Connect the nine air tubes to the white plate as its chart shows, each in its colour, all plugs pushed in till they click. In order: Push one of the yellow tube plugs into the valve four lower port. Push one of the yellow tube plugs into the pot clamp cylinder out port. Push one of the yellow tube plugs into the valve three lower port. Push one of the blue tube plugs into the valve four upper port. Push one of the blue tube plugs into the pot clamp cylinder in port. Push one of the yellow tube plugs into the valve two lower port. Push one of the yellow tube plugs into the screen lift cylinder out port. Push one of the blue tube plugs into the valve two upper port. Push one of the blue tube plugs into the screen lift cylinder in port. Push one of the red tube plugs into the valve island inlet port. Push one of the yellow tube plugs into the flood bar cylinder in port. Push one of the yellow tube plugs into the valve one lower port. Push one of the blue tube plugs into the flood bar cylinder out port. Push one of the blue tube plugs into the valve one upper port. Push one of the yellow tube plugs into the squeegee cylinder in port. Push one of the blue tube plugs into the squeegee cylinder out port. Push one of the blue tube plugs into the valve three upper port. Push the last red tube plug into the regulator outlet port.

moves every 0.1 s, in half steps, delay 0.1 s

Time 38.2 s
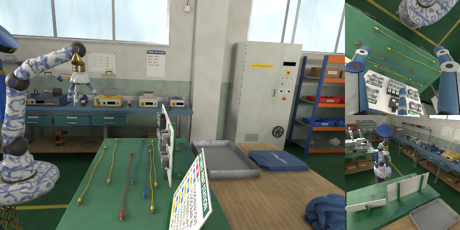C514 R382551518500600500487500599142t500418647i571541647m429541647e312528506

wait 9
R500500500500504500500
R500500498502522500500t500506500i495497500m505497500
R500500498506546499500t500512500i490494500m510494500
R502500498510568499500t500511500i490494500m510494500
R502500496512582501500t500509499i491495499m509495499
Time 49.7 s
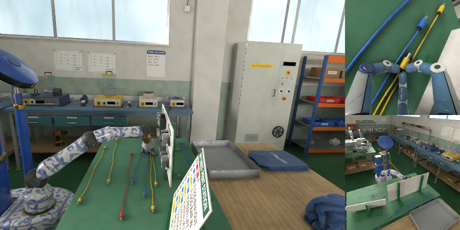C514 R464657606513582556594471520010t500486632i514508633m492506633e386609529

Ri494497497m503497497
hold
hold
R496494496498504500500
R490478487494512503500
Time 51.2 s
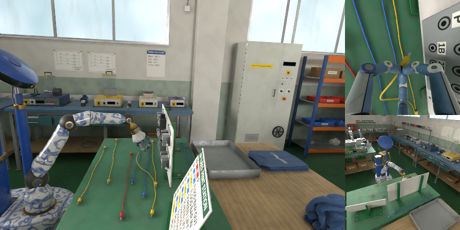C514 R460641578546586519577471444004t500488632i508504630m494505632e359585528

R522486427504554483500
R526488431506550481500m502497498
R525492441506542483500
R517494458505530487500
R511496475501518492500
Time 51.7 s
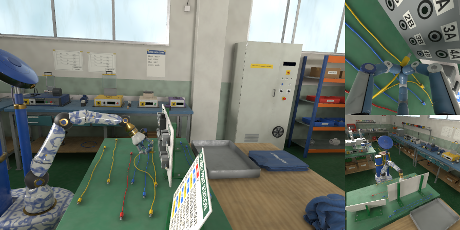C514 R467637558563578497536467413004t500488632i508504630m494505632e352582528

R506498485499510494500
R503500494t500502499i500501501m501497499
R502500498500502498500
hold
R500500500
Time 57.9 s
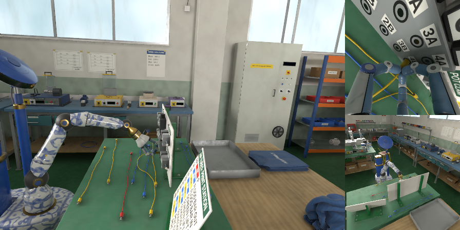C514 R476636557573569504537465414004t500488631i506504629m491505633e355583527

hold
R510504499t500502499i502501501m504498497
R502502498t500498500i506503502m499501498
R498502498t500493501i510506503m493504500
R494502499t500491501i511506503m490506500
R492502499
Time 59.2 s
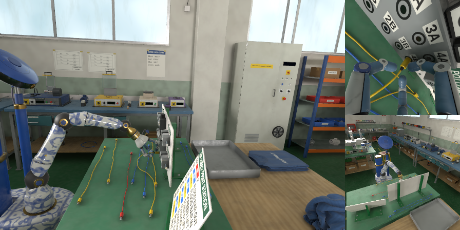C514 R475637557573568503537465414026t500479632i518510632m482511632e353582527

R456458453508526515500
R468474413512538521500
R481494385510544521500
R492510376508544519500
R499520373508542517500
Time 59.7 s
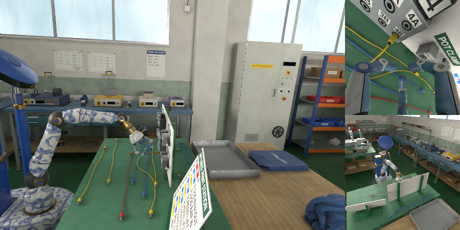C514 R466629540563577492518475405027t500479632i518510632m482511632e348579522

R499522373506542515500
R500522375504544514500
R500522375501544510500
R500522375499544508500
R498522375499544508500
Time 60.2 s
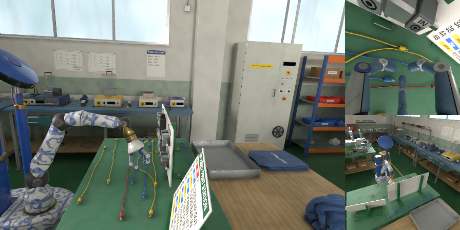C514 R466635506546585475483481403026t500479632i518510632m482511632e355581519

R500522377497544506500
R500522375495544505500
R504524379492544503500
R513526384492544501500
R535534403490542499500
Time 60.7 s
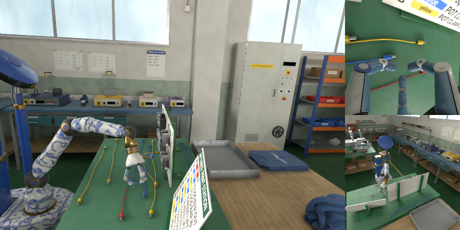C514 R465641476529586459450477416026t500479632i518510632m482511632e368588516

R556538429488538499500
R562536463490528499500
R555530486494516497500
R538518498496508496500
R522510499
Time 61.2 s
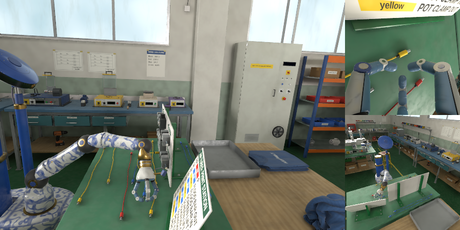C514 R477650456512583445425471440026t500479632i518510632m482511632e391608510

hold
R502500502
hold
R500500500500502500500
hold
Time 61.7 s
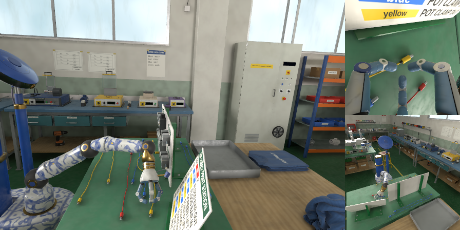C514 R480652456512582444424471441026t500479632i518510632m482511632e394613508

R500500500500500500500
R502500498500496500500
R509514487500488500500
R513530476500480500500t500501500
R512534479500482500500t500503499i497498498m503498498
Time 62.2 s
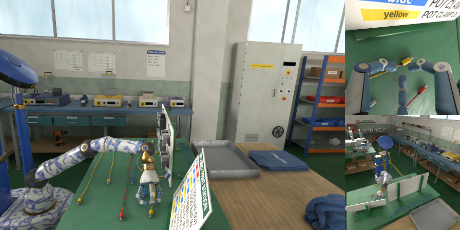C514 R481654454515582445427471438026t500479632i518510632m482511632e393612508

R507528487500488498500t500501500i499500500m501499500
R504516496t500502499i498499499m502499499
R500510498t500499501i501501501m500500501
Rt500498502
Rm499500502
R500510498t500501501i498499500m501499501
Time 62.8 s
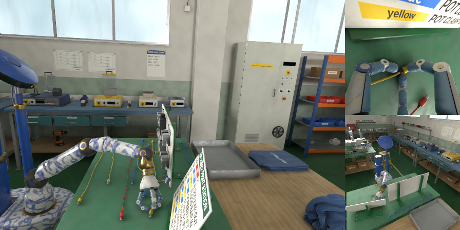C514 R483658452520582446432472432023t500481632i517510632m484510632e392610508

R500510498498500502500t500504501i496498500m503497501
hold
Rt500504500i496498500m504497500
Rt500504500i496498500m504497500
Rt500504500i496497500m504497500
Rt500504500i500501500m499499500
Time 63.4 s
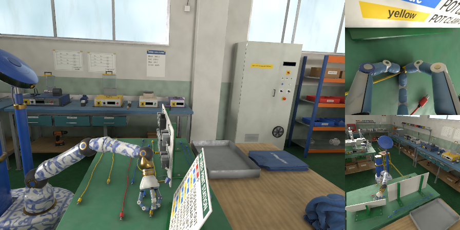C514 R483658452520582446432472432014t500486632i513508633m488508633e392610508

Rt500504500i500501500
Rt500504500
Rt500500499i498500500m501498499
Rt500502498i494497497m505496497
hold
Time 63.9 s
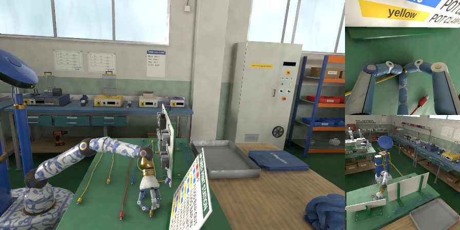C514 R483658452519582446432471432011t500491632i515508632m489508632e392611508

hold
hold
R495492507502496500500
R486474520504488502500
R478462557509470505500m504497498
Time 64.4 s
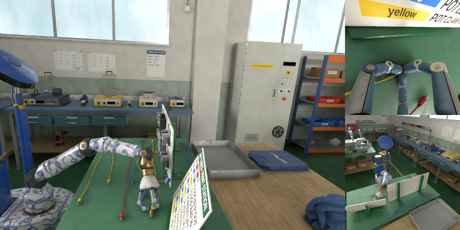C514 R482658452519582446433471432007t500491631i512505631m490506632e392610508

R474462592511454507500t500501499i498499499
R473462612511444507500t500500502i501501503m499500503
R471462614511442505500t500502502i499500503m501499503
R471462616510440501500t500503502i498499503m502498502
R471462616508440499500t500504500i497498500m504497500
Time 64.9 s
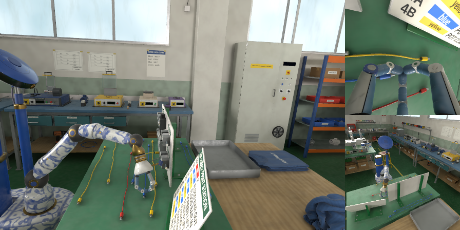C514 R476648476534587464468475409003t500492632i509505632m492505632e374592514

R476466602504448498500i496497500
R487482558502470498500i498499498m503498498
Rt500504497i496498497m505497496
R502500500
hold
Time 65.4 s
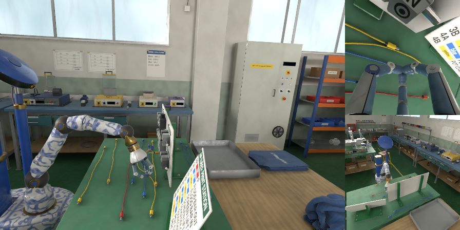C514 R471642496546587481501478402000t500493634i507504633m493504634e361583514

R500500496500502500500
R501502476500512502500t500502498i498499498m503498497
R503502453498526504500t500500498i499499499m501499498
R506506427498542504500t500492499i505503500m495503499
R508510411496552502500t500498499i501500500m499500499
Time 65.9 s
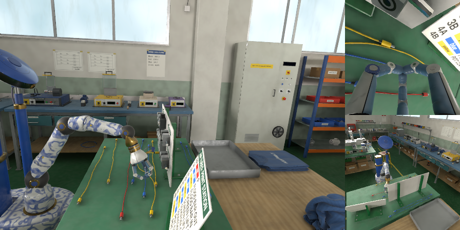C514 R472642491543587477493478403000t500493633i507505633m493505633e364584514

R515518404494556501500t500494500i505503500m494503500
R522522409492556499500t500491500i508505500m491505500
R526528414490552497500t500490500i508505500
R527530420489548493500
R525526437489538493500
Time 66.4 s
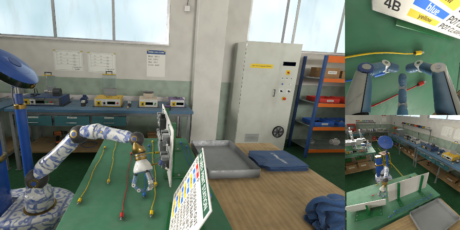C514 R476647467525586456448473419020t500482633i515509632m485509633e380597513

R519518454491528495500
R511510473494516497500i501500500
R506506485496508496500
R501502494
hold
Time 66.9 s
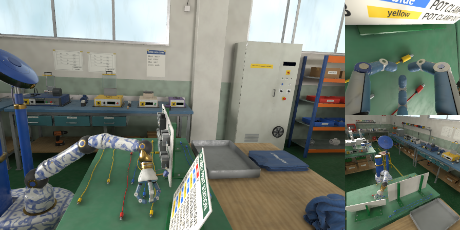C514 R480651455517582446430471435026t500479633i518510633m482511633e390608510

R500498500
hold
hold
R511516489500492500500
R520530478500484500500t500501500i499500500m501499500
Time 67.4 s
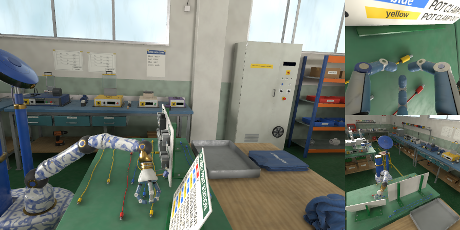C514 R480651455517582445430471435026t500479633i518510633m482511633e390608510

R518534478500486500500
R509528489500492500500
R504516496
hold
hold
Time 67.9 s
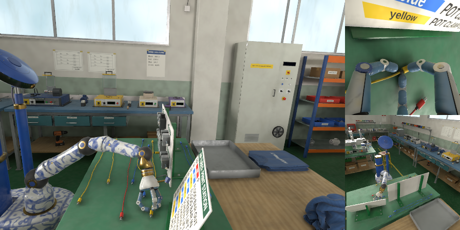C514 R483658452522582447436472429024t500481632i517510633m483510633e391609508

Rt500504501i496497500m504497500
hold
Rt500504500i496497500m504497500
Rt500504500i496497500m504497500
Rt500504500i496498500m504497500
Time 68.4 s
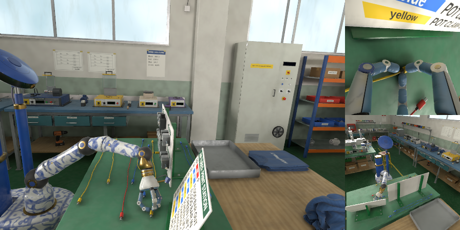C514 R483658452522582448436472429015t500484632i513508633m487508633e391609508

Rt500504500i499500500m500499500
Rt500504500m500501500
Rt500504500
Rt500505500
Rt500502500
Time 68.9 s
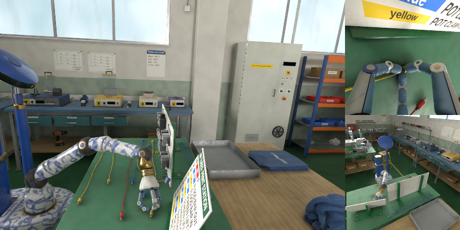C514 R483658452522582447436471429011t500490633i513507633m488508633e391609508

Rt500502498i495498497m504497497
Rt500503497i494496496m506496496
hold
Rt500503498i494497497
hold
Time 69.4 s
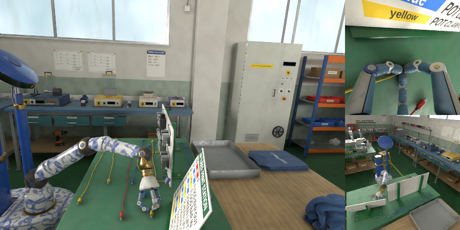C514 R483658451522582447436471429009t500491632i513505631m488508633e391609508

hold
R493488507502496500500
R486472522502488502500
R478460557507472505500
R475462594511456507500t500502499i498499499m502498499
